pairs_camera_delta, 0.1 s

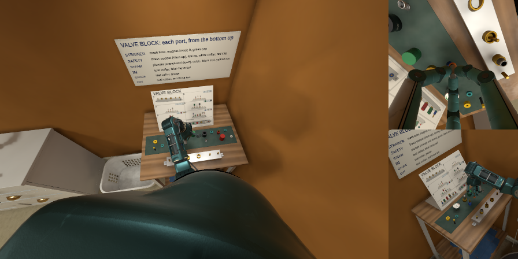R -57 68 833, 0 54 84, -81 49 -32, 7, tips 0 -13 151, 10 6 152, -10 6 152. Base. Head 20 57. Camera 844, 0 -54 -84

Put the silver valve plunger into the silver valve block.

position x=+50 y=+41 z=-25 rotation rx=+0.0 ry=-3.8 rz=-6.2 grip=-7 thumb thumb_x=+0 thumb_y=+7 thumb_z=-4 index index_x=-10 index_y=-6 index_z=-6 middle middle_x=+10 middle_y=-6 middle_z=-6 | base forward=+0 left=+0 turn_left=+0.0
